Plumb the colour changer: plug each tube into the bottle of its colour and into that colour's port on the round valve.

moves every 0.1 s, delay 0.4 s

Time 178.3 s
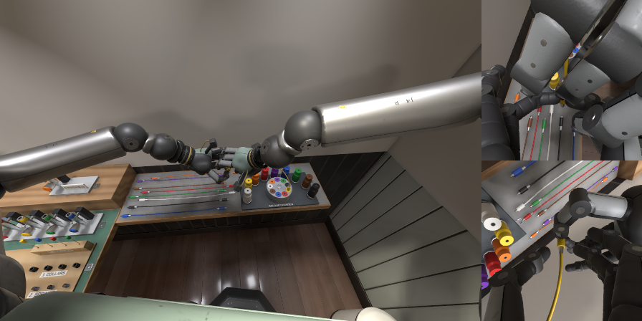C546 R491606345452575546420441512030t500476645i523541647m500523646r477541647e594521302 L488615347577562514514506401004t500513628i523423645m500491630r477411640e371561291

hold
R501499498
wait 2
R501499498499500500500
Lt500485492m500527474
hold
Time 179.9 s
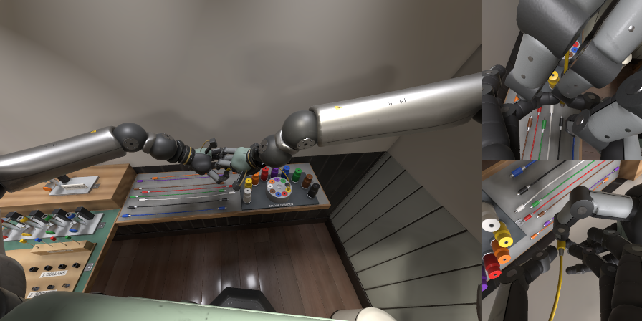C546 R490607346452575545420442513012t500486646i523541647m500516647r477541647e593522302 L488615347577562514514506401004t500513629i523423645m500492630r477411640e371561291

Rt500510496
Rt500511495
R500499499
Rt500510495
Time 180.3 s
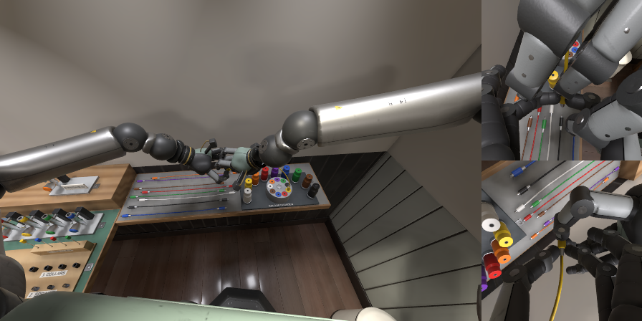C546 R490607346452575545420442513005t500489646i523541647m500511647r477541647e594522302 L487615347577562514514506401004t500513629i523423645m500491630r477411640e371561291

hold
hold
hold
hold
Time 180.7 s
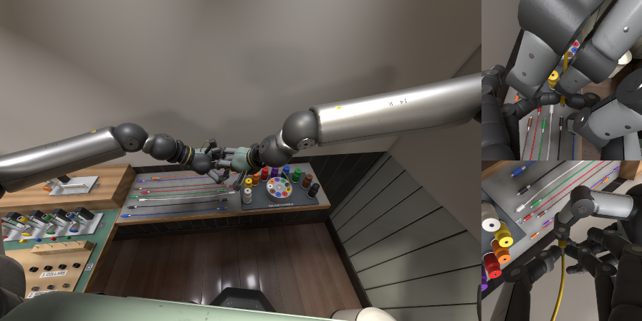C546 R490607346452575546420442513003t500490645i523541647m500511648r477541647e594522302 L487615347577562514514506401004t500513629i523423645m500491630r477411640e371561291

hold
hold
hold
hold
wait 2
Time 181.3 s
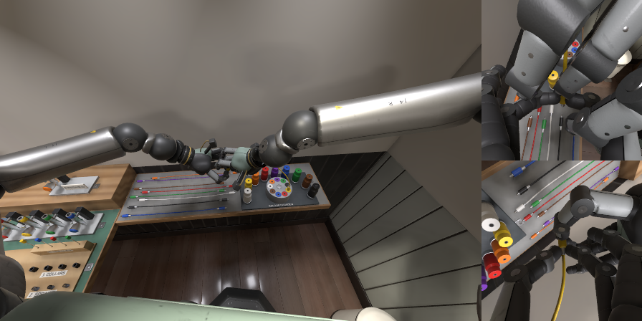C546 R490607346452575545420442513003t500491645i523541647m500512648r477541647e594522302 L487615347577562514514506401004t500513629i523423645m500491630r477411640e371561291

hold
Lt500490495m500520484
Lt500498499m500506497
Lt500501500m500500501
Lm500499500
Lt500501500
Lm500499499
Lt500504499i500498499m500497499r500499499
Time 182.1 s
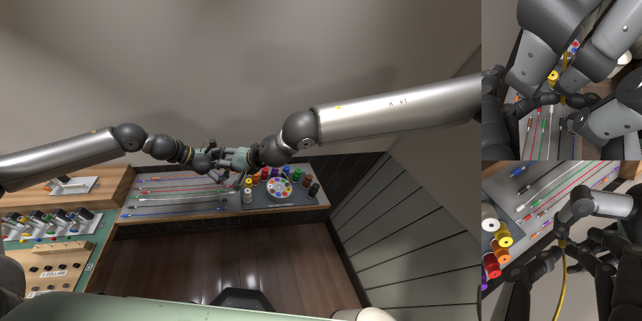C546 R490607346452575545420442513002t500491644i523541647m500512648r477541647e594522302 L487615347577562514514506401005t500514629i523423645m500491631r477411640e371561291

Lt500508500i500489495m500491499r500494496
Lt500509500i500483491m500490499r500492494
Lt500504500m500494500r500491493
Lt500499500i500487491m500499501r500493494
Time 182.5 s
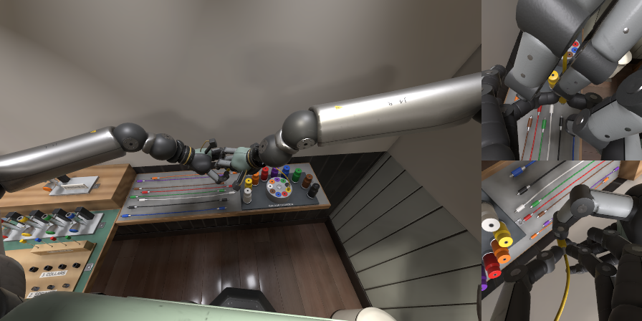C546 R490607346452575545420442513002t500493644i523541647m500512648r477541647e593522302 L487615347577562514514506401008t500515629i523423645m500489631r477411640e371561291

Lt500498500i500490492r500494495
Lr500495496
hold
L498499499i500498498
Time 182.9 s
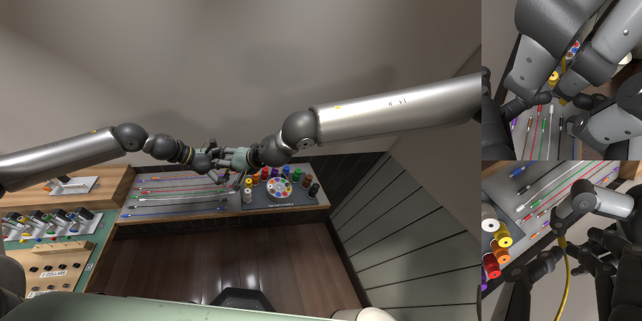C546 R490607346452575545420442513002t500493644i523541647m500513648r477541647e593522302 L488615347577562514514506401024t500522629i523407637m500481630r477403634e371561291

L492498498501501501500
L483497497502502502500
L475495497504504503500
L470495496505506504500
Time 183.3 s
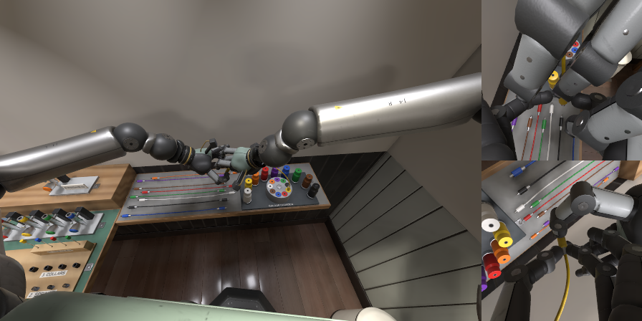C546 R490607346452575545420442513002t500493644i523541647m500513648r477541647e593522302 L488615347577562514514506401021t500520629i523399630m500482631r477398629e371561291

L471496497507507506500
L476498499509510508500
L479500501511515510500
L481501504514519513500
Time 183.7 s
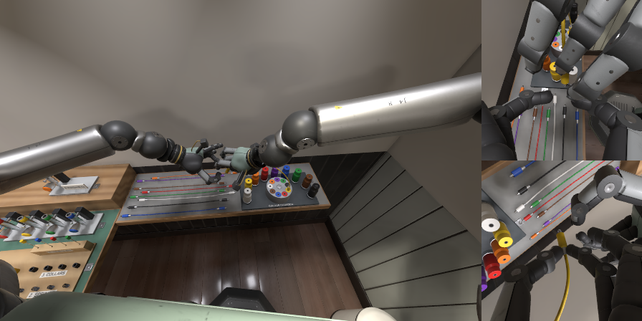C546 R490607346452575545420442513002t500493644i523541647m500513648r477541647e593522302 L479614346575564514509510401021t500520629i523398629m500482631r477397629e368560287

L486502506516522515500e509487516
R503497499 L492503507516525515500
R510489500501500499500e506492494 L497504507516528516500
R515483502502498496500e508486490 L502505507516531517500
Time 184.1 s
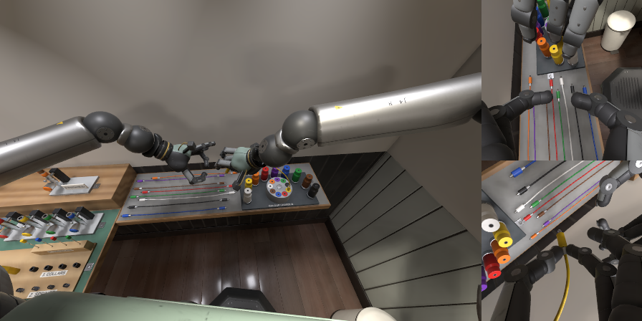C546 R490607346452575545420442513002t500493644i523541647m500513648r477541647e594522303 L469613346570570511493523403021t500520629i523398629m500482631r477397629e366556283

R517485505504492489500e501482491 L504506508516535518500
R516489508507486483500e492480494 L506508509515538518500
R515491510509484480500e486478496 L506510510513541517500
R514493510509484478500e482479497 L507511510511543516500e543473532
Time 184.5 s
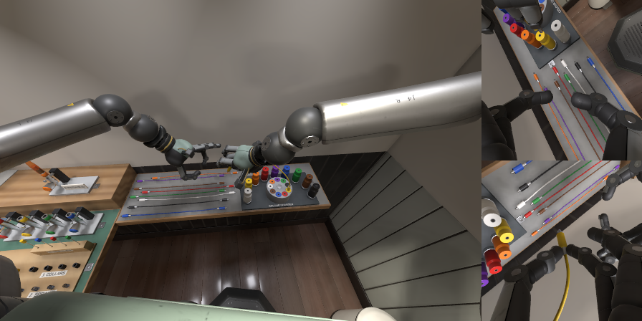C546 R493604346453576546419443512002t500493644i523541647m500513648r477541647e595521301 L464616350554584505446539425021t500520629i523398629m500482631r477397629e371551290

R514493509509484478500e481481497 L507511509509543513500e540475526
R514495509509483479500e481483497 L507511509508543510500e537484522
R514502509509484479500e480487500 L509513508507544508500e538491520
R512513508508486482500e480496505 L511515509506546507500e541492519
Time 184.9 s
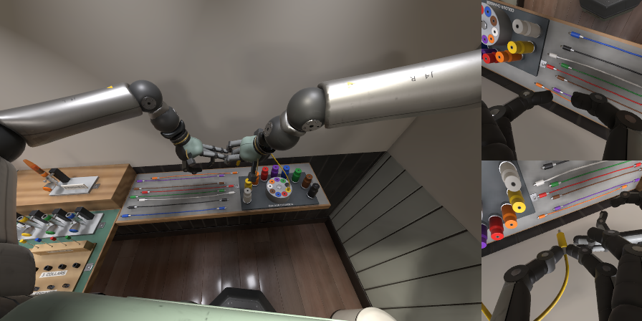C546 R500600350464581546407465489002t500493644i523541647m500513648r477541647e593512298 L465621354533595498408531478021t500520629i523398629m500482631r477397629e384545305

R507531504505492489500e484510513 L513516510504547506500
R504543501502497495500e488522518 L514517510502545506500
R502545499e491528519 L514518508501540505500
R501537499e494524515 L511519505500533502500
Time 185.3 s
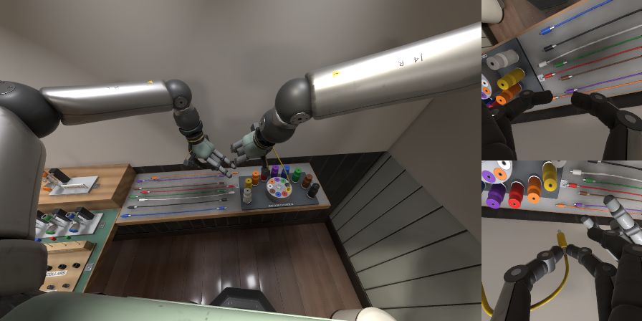C546 R505599354477584550406495466002t500493644i523541647m500513648r477541647e584504297 L468625357518598494408519536021t500520629i523398629m500482631r477397629e400536314

R500528497e496519511 L508522501500526500500
R500519497e498513507 L505525499501521499500
R499509498e499508504 L504526499501517499500e511519505
L504526500500515499500e512520505
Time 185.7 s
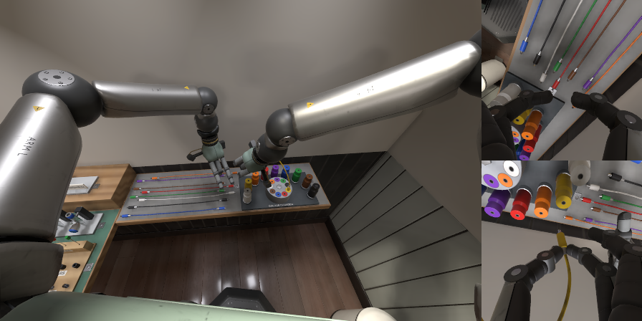C546 R507617356483584551409506459002t500493644i523541647m500513648r477541647e579511302 L474634362503599490454510588021t500520629i523398629m500482631r477397629e418534320

L503521500500511499500e508513503
L502512499501506499500
L501505498
L500501498500501500500
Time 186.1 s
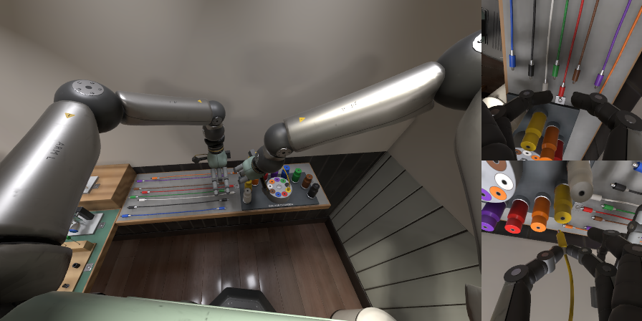C546 R507625356483584552409506459002t500493644i523541647m500513648r477541647e577517306 L476646362501599489483511598021t500520629i523398629m500482631r477397629e425539323

L500499499
hold
R501501500498500503500
R504506500490500513500
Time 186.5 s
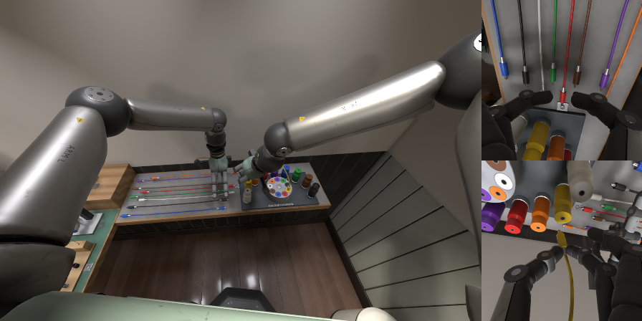C546 R507624356483584552409506459002t500493644i523541647m500513648r477541647e577517306 L477650363501599490492510599021t500520629i523398629m500482631r477397629e427542324

R506509501486500519500e551532495
R506509501492500513500e536529497
R503508499e513519501
R499505498
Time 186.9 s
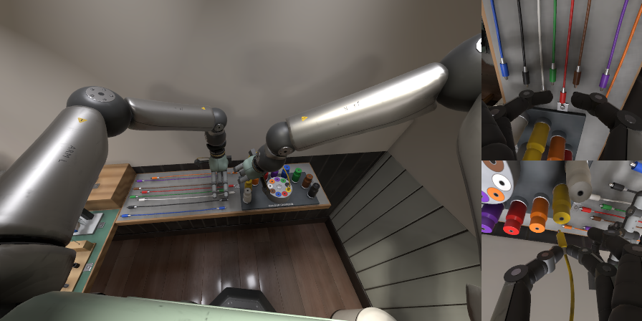C546 R507625356479585549409501459002t500493644i523541647m500513648r477541647e579517306 L477650363501599489492511599021t500520629i523398629m500482631r477397629e428542324

R497503499
R498503499
R500503499
R501503498
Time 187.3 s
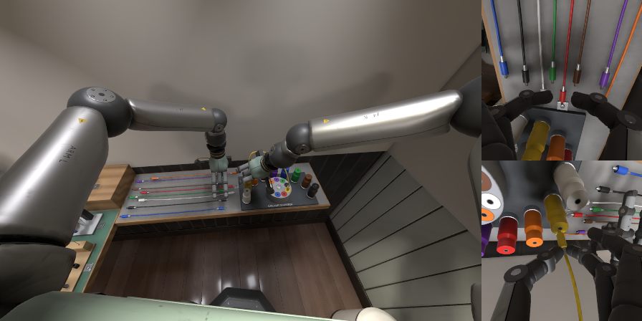C546 R508630356466585540410483460002t500493644i523541647m500513648r477541647e592528304 L476651363501599489492511599021t500520629i523398629m500482631r477397629e427543324

R501503498
hold
hold
hold
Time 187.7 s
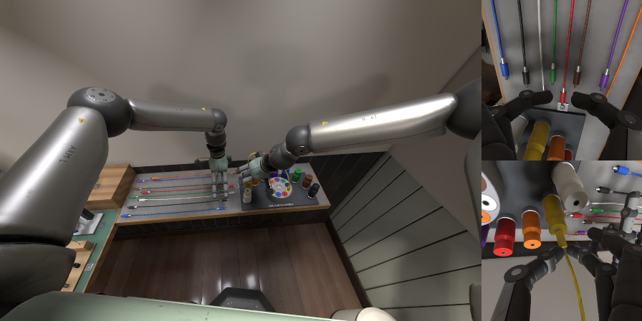C546 R508631356466585540410483460002t500494643i523541647m500513649r477541647e593529305 L477651363501599489492511599021t500520629i523398629m500482631r477397629e428543324

R501501499
R501500499
hold
R500500499
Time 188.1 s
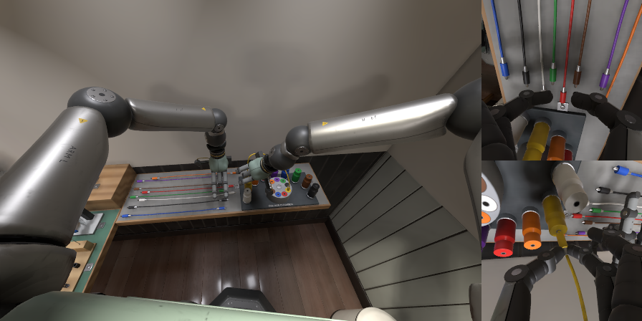C546 R508631356466585540410483460002t500494643i523541647m500514649r477541647e593530305 L477651363501599489492511599021t500520629i523398629m500482631r477397629e428543324

hold
hold
R500499499
hold
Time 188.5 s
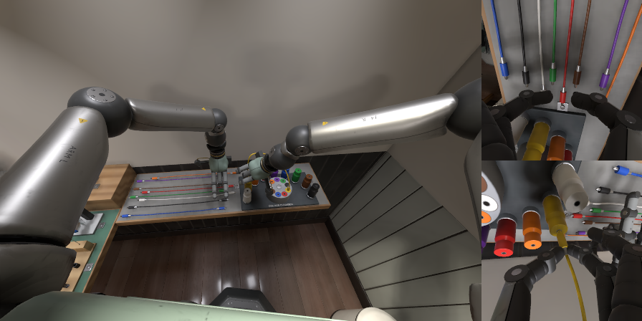C546 R508631356466585540410483460002t500494643i523541647m500514649r477541647e593529305 L477651363501599489492511599021t500520629i523398629m500482631r477397629e428543324

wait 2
Rt500503499i500551490m500483493r500551490
Rt500510495i500554488m500471485r500555488
Rt500517490i500538491m500462477r500538491
Ri500506498m500464478r500506498
Ri500494503r500494504
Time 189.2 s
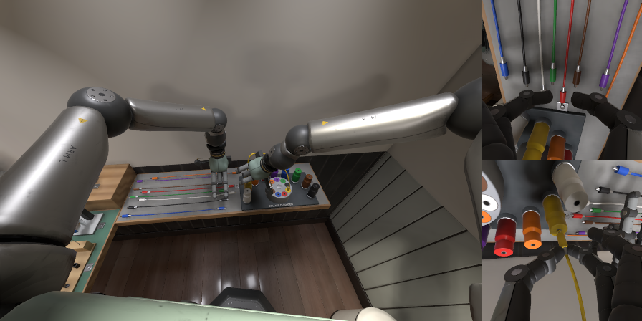C546 R508631356466585540410483460002t500494643i523543647m500514649r477542647e593529305 L477651363501599489492511599021t500520629i523398629m500482631r477397629e428543324

Ri500493504r500493504
Ri500493503r500493504
hold
Ri500495502r500495502
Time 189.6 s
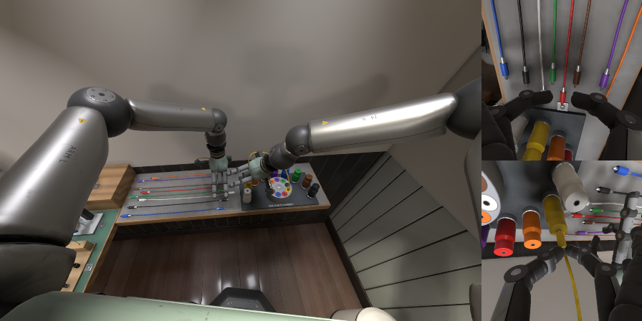C546 R508631356466585540410483460000t500494643i523588640m500511648r477588640e593529305 L477651363501599489492511599021t500520629i523398629m500482631r477397629e428543324

Ri500493502
Ri500489504r500494502
Ri500487505r500487505
Ri500486504r500487505
Ri500486504r500487504
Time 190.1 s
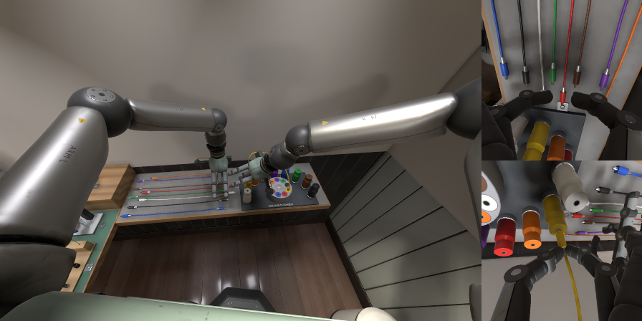C546 R508631356466585540410483460000t500494643i523580644m500511648r477580644e593529305 L477651363501599489492511599021t500520629i523398629m500482631r477397629e428543324

Ri500490502
Ri500492501r500494501
Ri500494500r500495500
hold
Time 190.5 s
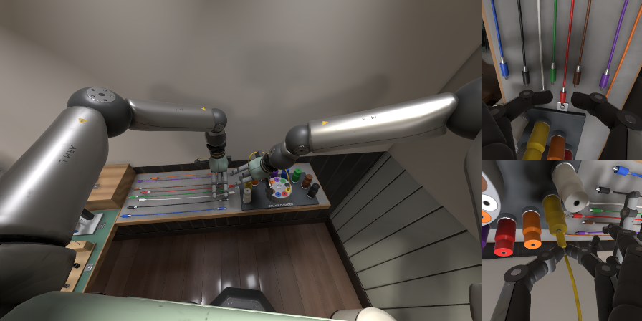C546 R508631356466585540410483460000t500494643i523566648m500511648r477569649e593529305 L477651363501599489492511599021t500520629i523398629m500482631r477397629e428543324

hold
R501504498
R502509497
R502514497
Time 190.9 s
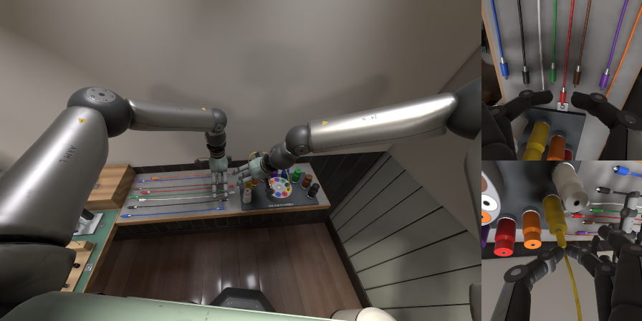C546 R508631356466585540410483460000t500494643i523554650m500512648r477558650e593529305 L477651363501599489492511599021t500520629i523398629m500482631r477397629e428543324

R503518497
R503520498i500495500r500494500
R503522498498500499500t500512494
R503519498
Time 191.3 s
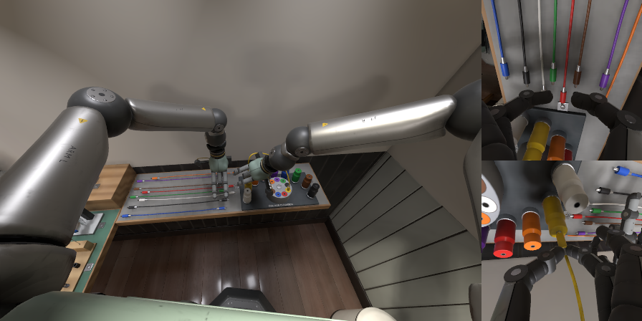C546 R508632356466585541410483460000t500495642i523553650m500512648r477557650e593530305 L477651363501599489492511599021t500520629i523398629m500482631r477397629e428543324

R503517497t500511495i500496499r500495500
R502512497r500495499
R501507497i500497499m500476489
R501503498
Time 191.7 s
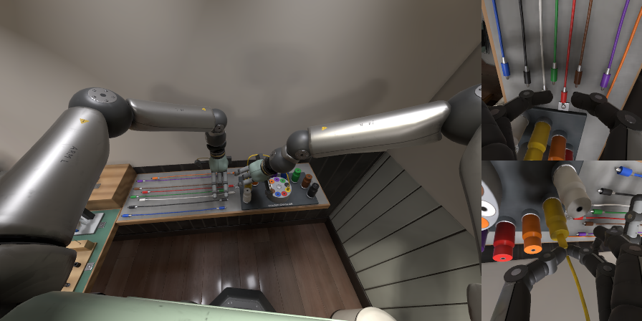C546 R508634357464584542410482460000t500497641i523549650m500513648r477553650e594533306 L477651363501599489492511599021t500520629i523398629m500482631r477397629e428543325

R500501498
R500501498
R500501498i500496499r500495499
L500499498
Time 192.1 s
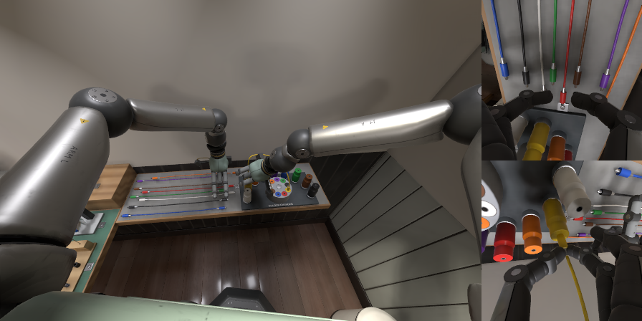C546 R508633357465585540410482460000t500496641i523545649m500513648r477547649e594532305 L477651363501599489492511599021t500520629i523398629m500482631r477397629e428543325

Ri500496499r500495499
Rt500495501i500499498m500498498r500498498
Rt500490500m500505499
Rt500492498m500505499
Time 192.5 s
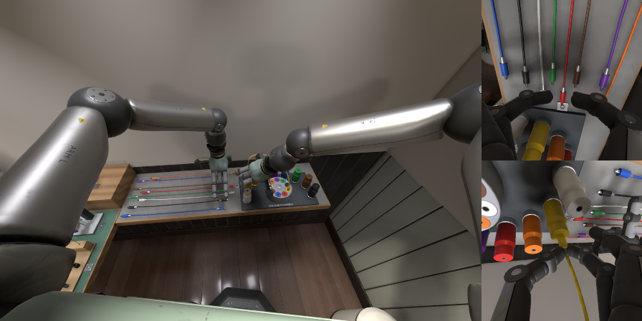C546 R508633356466585540410482460000t500496642i523543649m500513648r477545649e594532305 L477651363501599489492511599021t500520629i523398629m500482631r477397629e428543324

Rt500493497m500506499
Rt500489500m500508500
Rt500488503m500505500
Rt500490505
hold
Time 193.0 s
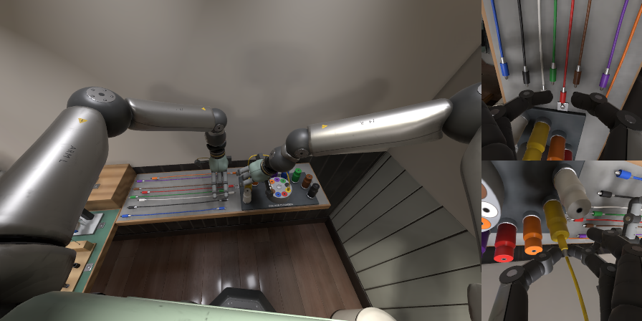C546 R508633356466585540410483460009t500490641i523541647m500517647r477541647e594532305 L477651363501599489492511599021t500520629i523398629m500482631r477397629e428543324

Rt500497502
hold
hold
R501498499
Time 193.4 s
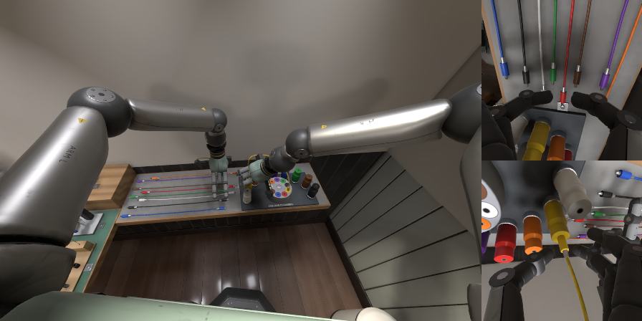C546 R508633356466585540410483460026t500479642i523541646m500523647r477541647e594532305 L477651362501599489492511599021t500520629i523398629m500482631r477397629e428543324

R502496497e499496499
R502495496
R502495495
R502495496
R502495497
R502495497
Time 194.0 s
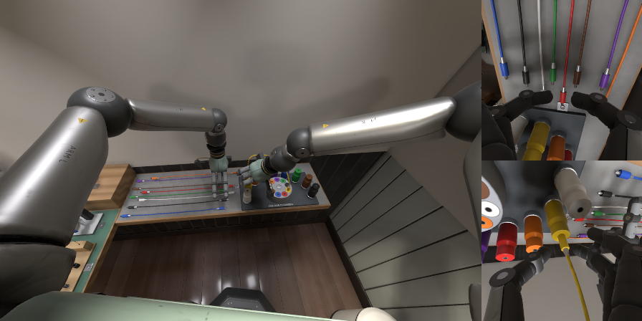C546 R509632355466585540410483460029t500476644i523541646m500523647r477541647e594531305 L477651362501599489492511599021t500520629i523398629m500482631r477397629e427543324

R501494497
R501494497
R501494497
R502494497
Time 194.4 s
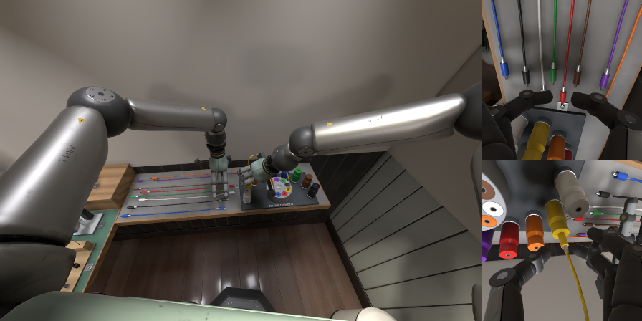C546 R510630354466585540410483460029t500476644i523541646m500523647r477542647e595529304 L477651363501599489492511599021t500520629i523398629m500482631r477397629e427543324

R502494497
R501494497
R501494497
R501496497
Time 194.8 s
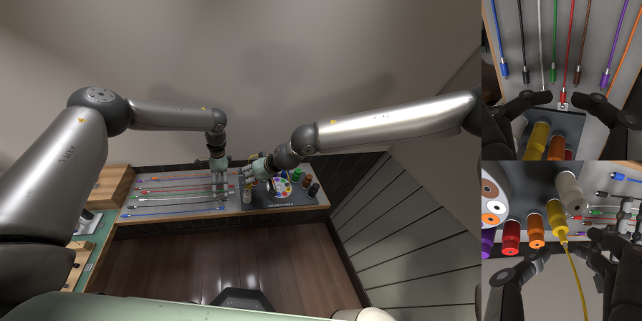C546 R510628354466585540410483460029t500476644i523541646m500523647r477542647e596528303 L477651363501599489492511599021t500520629i523398629m500482631r477397629e427543324

hold
hold
R501497499 L501499499
R503488496 L509499500
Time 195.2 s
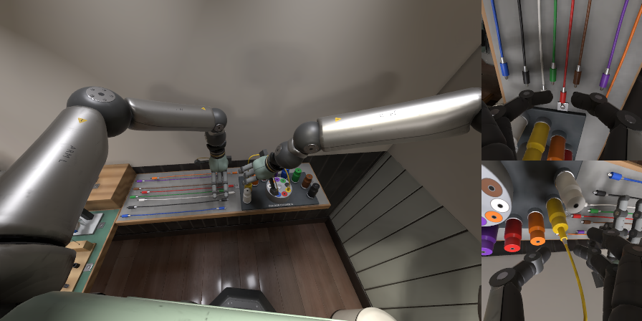C546 R511626353466585540410483460029t500476644i523541646m500523647r477542647e597526302 L477651363501599489492511599021t500520629i523398629m500482631r477397629e427543324

R505477492 L519500500
R510465487e511478484 L527502500
R514457483e515473478 L528505501501499500500
R516453482500499500500e518474473 L518509500
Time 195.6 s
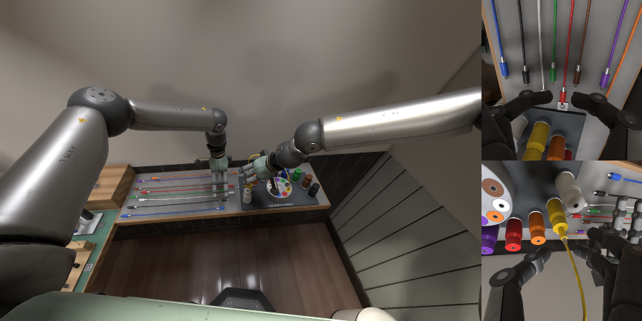C546 R512625352466585540410483460029t500476644i523541646m500523647r477542647e598526301 L477651363501599489492511599021t500520629i523398629m500482631r477397629e428543324

R517453484501498498500 L506512499
R521457495504494494500 L500508500
R524463507507489491500
R521474511507489492500 L499500499
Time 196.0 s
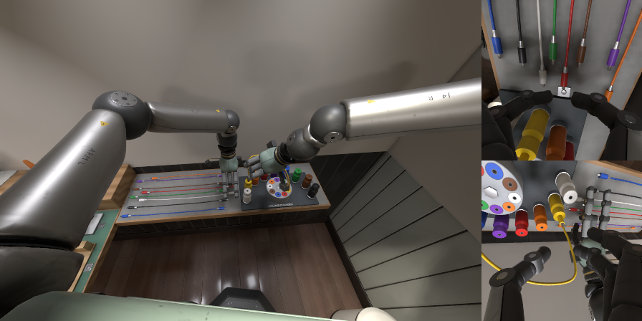C546 R516609347466585540410483460029t500476644i523541646m500523647r477542647e603517294 L488653363501599490491510599021t500520629i523398629m500482631r477397629e436545325

R516484510505491493500
R508492506503495496500
R502497502
hold
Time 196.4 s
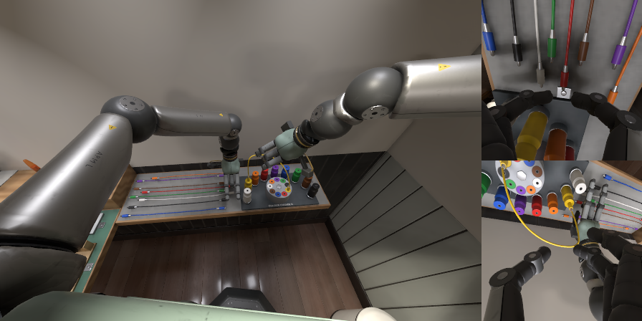C546 R525593346468585542413492451029t500476644i523541646m500523647r477542647e611508282 L489656364501599490491510599021t500520629i523398629m500482631r477397629e439548326

hold
hold
hold
R498500498 L498499499
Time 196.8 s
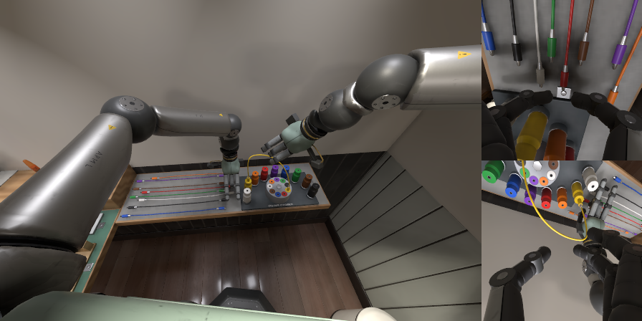C546 R529589349470585544418500443029t500476644i523541646m500523647r477542647e612507279 L489656364501599490491510599021t500520629i523398629m500482631r477397629e439548325

hold
L498499498
hold
R499499499
hold
L500504499
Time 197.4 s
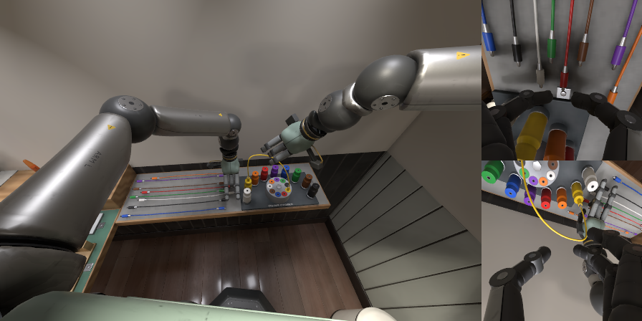C546 R529589349470585544417500444029t500476644i523541646m500523647r477542647e612507279 L488656364501599490491510599021t500520629i523398629m500482631r477397629e438548325

L500512500500501500500
L500517500
L500517500
L500515499
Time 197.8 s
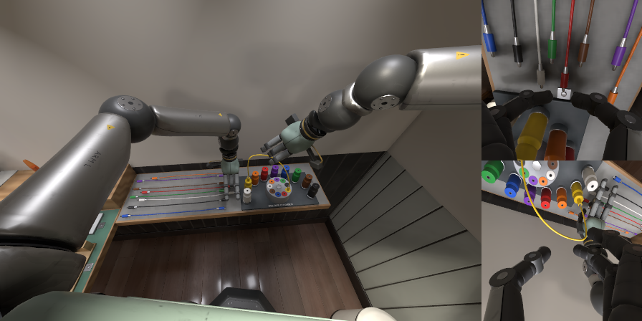C546 R529589349470585544417500444029t500476644i523541646m500523647r477542647e612507279 L488656363501599490491510599021t500520629i523398629m500482631r477397629e438547325

L499510499500500500500
L499506498
L499502499
hold
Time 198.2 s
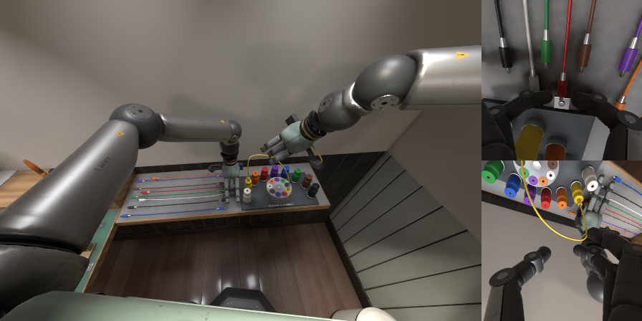C546 R529589349470585544417500444029t500476644i523541646m500523647r477542647e612507279 L488663364501599490492510599021t500520629i523398629m500482631r477397629e440552325

hold
hold
Lt500498500m500502500
Lt500495500m500505500
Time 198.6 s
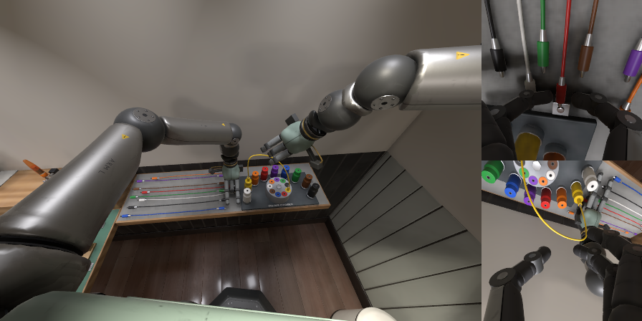C546 R529589349470585544417500444029t500476644i523541646m500523647r477542647e612507279 L488666364501599489492511599021t500520629i523398629m500482631r477397629e441554325

Lm500505500
Lt500496500m500505500
Lt500497500m500505500
Lt500497500m500505500
Lt500496500m500505500
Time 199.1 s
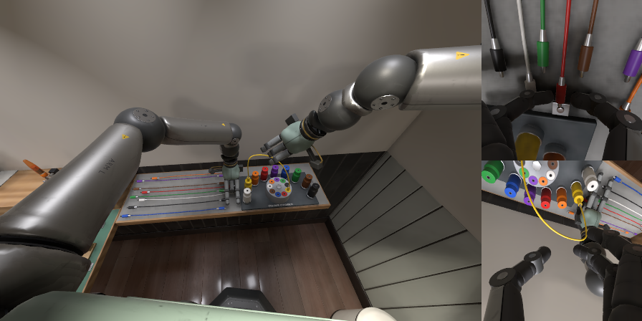C546 R529589349470585544417500444029t500476644i523541646m500523647r477542647e612507279 L488666364501599489492511599018t500519629i523398629m500483631r477397629e441554325

Lt500501500m500500501
Lt500495496i500502502m500510494r500502501
Lt500488491i500505504m500519486r500504504
R498499499 Lt500484488i500506505m500524480r500506505
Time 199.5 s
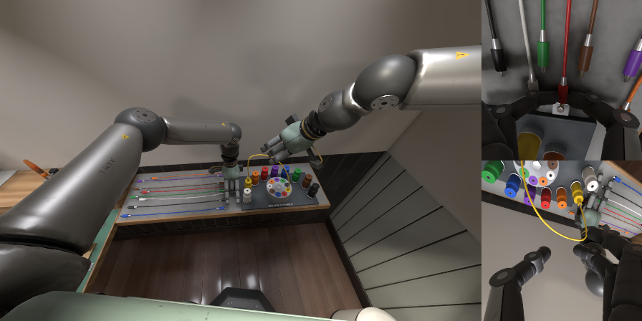C546 R529589349470585544417500444029t500476644i523541646m500523647r477542647e612507279 L488665364501599489492511599008t500515629i523398629m500489630r477397629e441554326

Li500506505m500523481r500506505
R497499498 Lt500483489i500506505m500525481r500506505
R497500498 Li500507505m500526480r500506505
R496500499 Li500507505r500507505
